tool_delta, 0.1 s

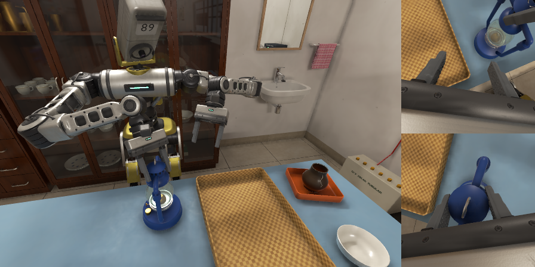R -125 381 405, 31 87 -38, -77 -1 -64, 56. L 20 344 519, -22 76 -61, -94 0 35, 73. Base. Camera 581, 0 51 86, 100 -1 0

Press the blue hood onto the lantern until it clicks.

R504500493500501500490 L500500500 B500500500
